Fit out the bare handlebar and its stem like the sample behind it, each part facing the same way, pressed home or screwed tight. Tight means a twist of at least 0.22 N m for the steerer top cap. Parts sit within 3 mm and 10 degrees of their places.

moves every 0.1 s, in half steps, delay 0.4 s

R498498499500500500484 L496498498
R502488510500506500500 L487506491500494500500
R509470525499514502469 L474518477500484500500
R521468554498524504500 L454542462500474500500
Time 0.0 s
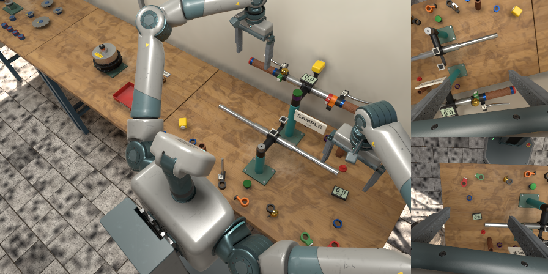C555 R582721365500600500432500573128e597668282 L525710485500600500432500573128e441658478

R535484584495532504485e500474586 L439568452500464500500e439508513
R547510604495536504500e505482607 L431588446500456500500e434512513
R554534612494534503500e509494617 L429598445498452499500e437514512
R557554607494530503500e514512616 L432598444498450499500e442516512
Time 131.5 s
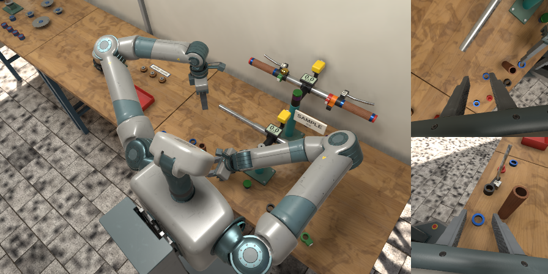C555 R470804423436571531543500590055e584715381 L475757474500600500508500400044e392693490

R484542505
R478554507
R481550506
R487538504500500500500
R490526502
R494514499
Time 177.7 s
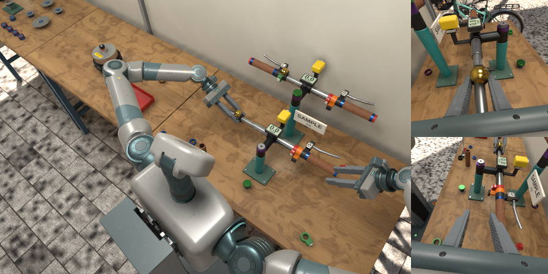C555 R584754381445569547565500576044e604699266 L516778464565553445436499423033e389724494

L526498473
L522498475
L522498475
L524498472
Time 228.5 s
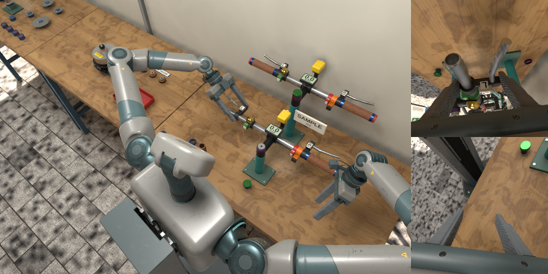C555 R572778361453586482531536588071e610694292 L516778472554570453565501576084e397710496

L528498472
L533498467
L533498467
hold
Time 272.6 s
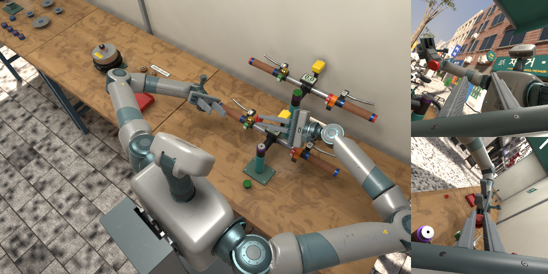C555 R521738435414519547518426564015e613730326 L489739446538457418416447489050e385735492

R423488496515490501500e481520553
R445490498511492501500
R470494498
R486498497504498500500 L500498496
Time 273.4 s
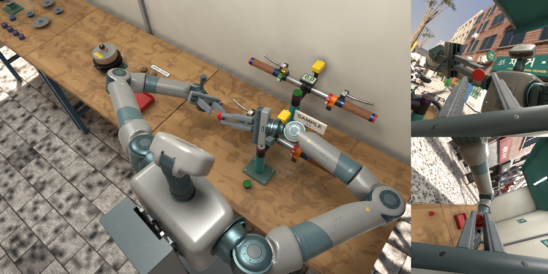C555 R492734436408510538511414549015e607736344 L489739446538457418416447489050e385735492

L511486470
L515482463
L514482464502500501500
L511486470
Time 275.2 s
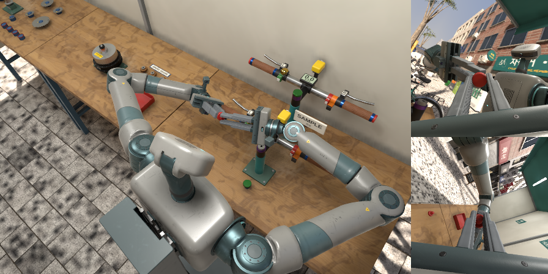C555 R492734436408509538512413548015e607736344 L492735438538458418416446489031e386735493

hold
hold
R500498496500500500525
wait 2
L500498496
R511498492
R532496483
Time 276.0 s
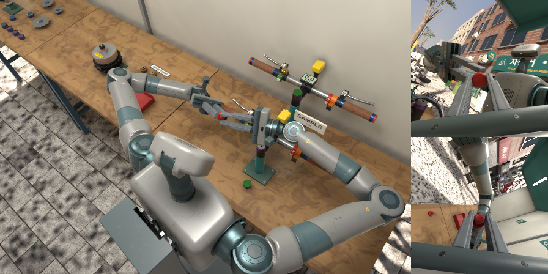C555 R492733435408509538512413548040e607736344 L492735438538458418416446489031e386735493

R551492475
R563490470
R558492472 L495504506503500499500
R546494477 L486516527506498501500
R531496484 L474536550511494506500
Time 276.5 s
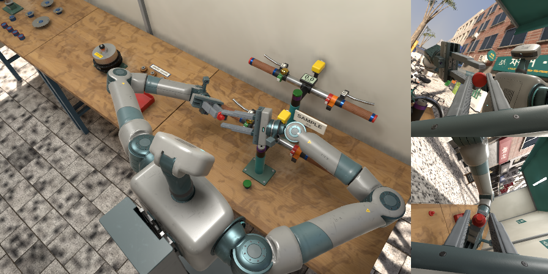C555 R495733434408509539512413549040e609737340 L492735439538458418416446489031e386735493

R516496490 L463556566519490510500
L457572577525486513500
L455578582529482513500
L458582589531480514500
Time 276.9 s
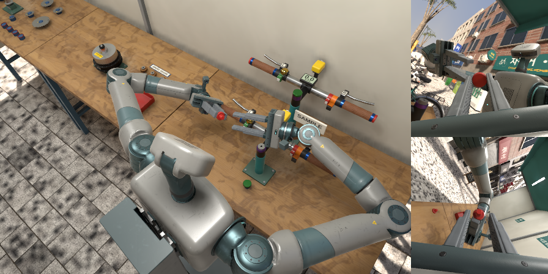C555 R504732430408509539512413548040e611739332 L491737441539460417417446487031e384735492

L463582593531476514500
L470582597528474512500
L477578601526472511500
L485574603523472508500
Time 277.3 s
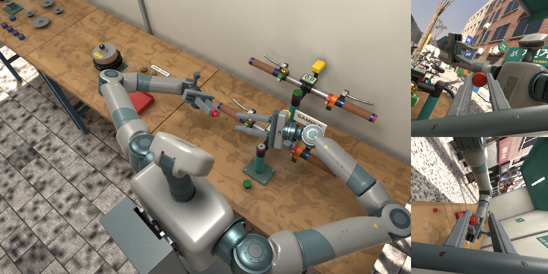C555 R506732430408509538512413549040e611739332 L484749455549475416422443472031e375732487

L493568605521472504500
L505558595515474501500
L514546582511478501500e526508516
Re501492503 L523534559509482500500
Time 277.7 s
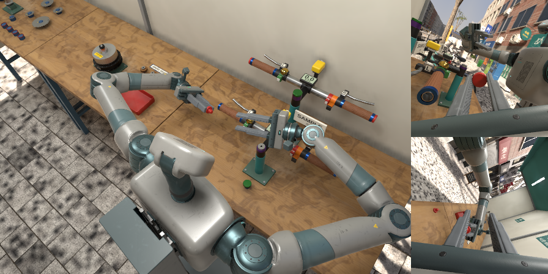C555 R506732430408509539512413549040e611739332 L478763472562492422432444452031e370732485

L528520533507486499500
L524510510
L513502500
hold
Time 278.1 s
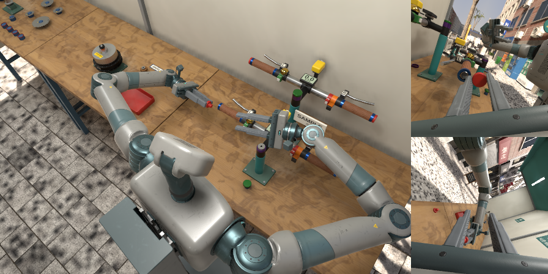C555 R506732430408509539512413549040e611739332 L479773488573499432441448438031e373733486

hold
R499498497
hold
L503498495
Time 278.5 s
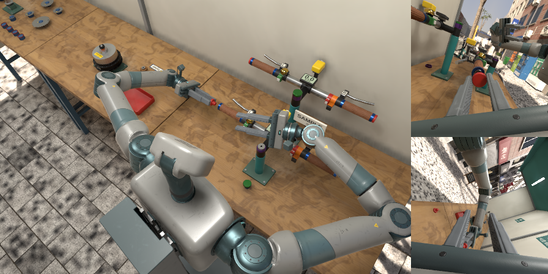C555 R506732430408509538512413549040e611738331 L482776492576500435444450434031e374733487

L511498488500498500500
L519498481
L523496478
L519498481
L516498483
L515498485
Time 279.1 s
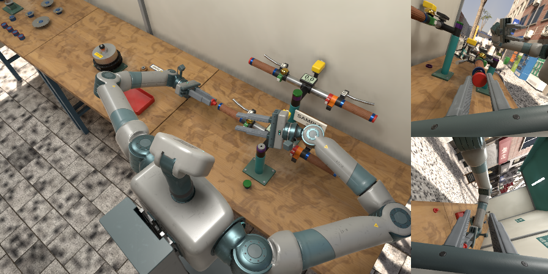C555 R506732430408509538512413549040e611738332 L484776491576500435444450434031e374733487

L514498487
L512496486
hold
hold
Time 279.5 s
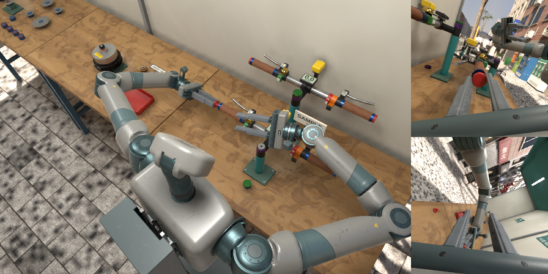C555 R506732430408509538512413549040e611738332 L487776488577500436444450434031e375734487

hold
L507498490
L516498483
L520498479
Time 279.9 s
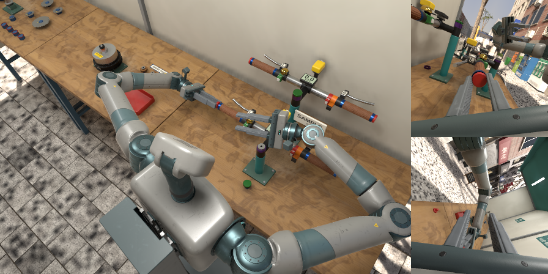C555 R506732430408509538512413549040e611738332 L489776487577500436445450433031e375734488

L523496478
L527496474
L530496468
L530496468
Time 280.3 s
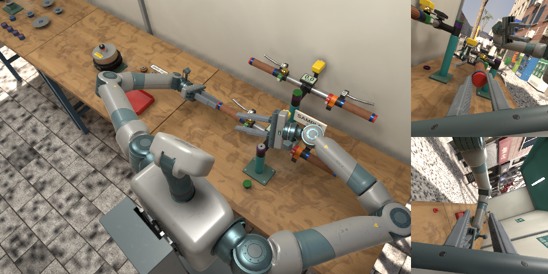C555 R506732430408509538512413549040e611738332 L490776486577500436444450434031e376734488

hold
hold
hold
hold
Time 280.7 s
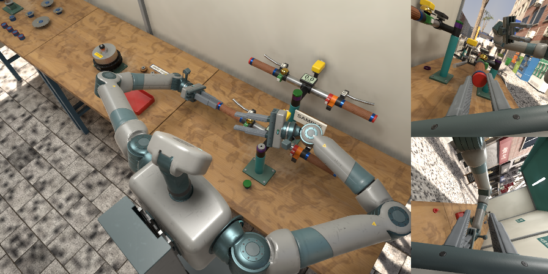C555 R504732430408510538511413549040e611738332 L490776486577500437445450433031e375734488

hold
L517496480
L506496489
L499496497
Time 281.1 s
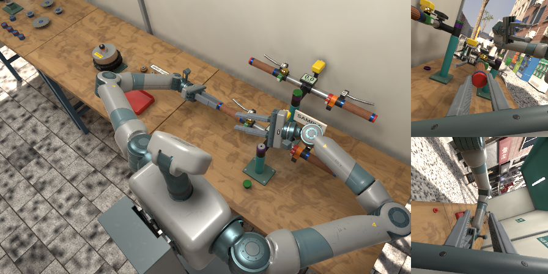C555 R505732430408509538511413549040e611738331 L490776486577500437445450433031e375734488

L495496502
L495496502
hold
hold
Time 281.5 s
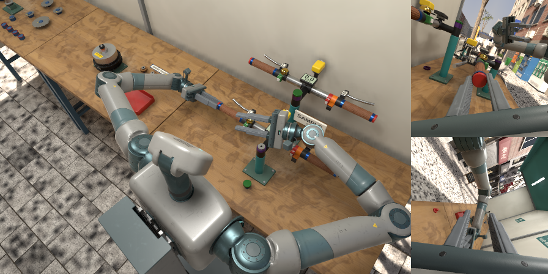C555 R506732429408509539512413548040e611738330 L490776486577500436445450433031e376734488

hold
hold
hold
L495496502500500500510
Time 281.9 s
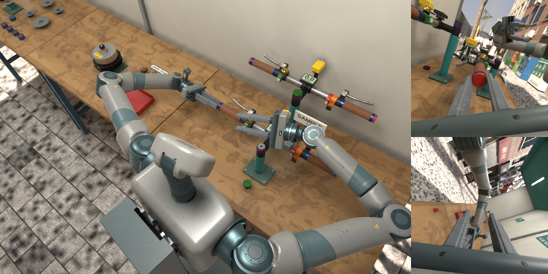C555 R506732429408509539512413548040e611738331 L490776486577500436444450433031e376734488

L495496502500500500509
hold
L499498497
R511498488496500500500 L491498504
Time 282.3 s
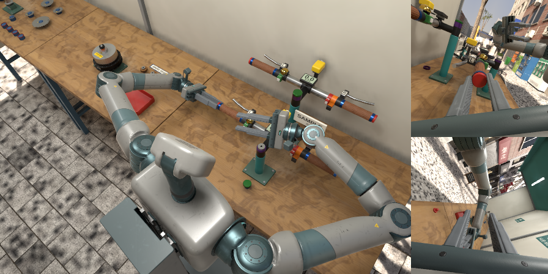C555 R506732430408509539512413549040e611738332 L490776486577500436445450433039e375734488

R530498473488502501500 L473498522
R548502451478502502500 L452498536
R565512428470504505500 L439498543502502501500
R574522415463504506500 L427506532511504501497
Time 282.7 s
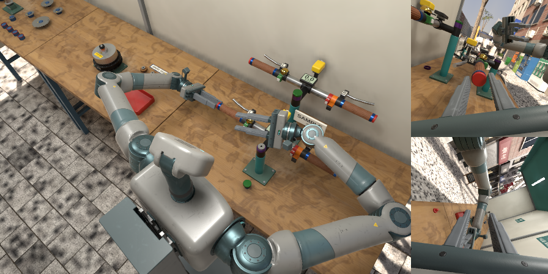C555 R506732430408509538512414549040e611738331 L489776487577500436445450433040e375734487

R579530408459506506500e511478384 L416516510524510501500
R578534407457506505500e507472384 L406528485534516500500
R575536408457506505500e501470390 L401534469541520499500
R572538409457508505500e496472392 L401538462541524499500
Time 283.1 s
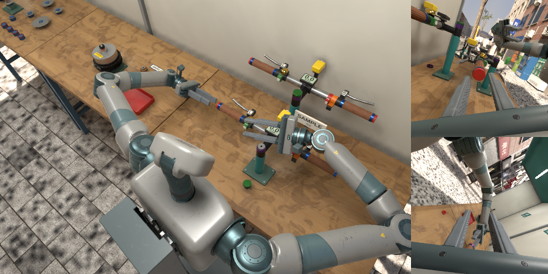C555 R516734420409514539515423562040e614735317 L479776493576502435444451433037e373734486

R574536410456508506500 L402538458541528499500
R572538409457508505500 L404538454539530498500
R572538409459508506500 L407538454539532498500
R567536415464508504500 L407538454538534497500
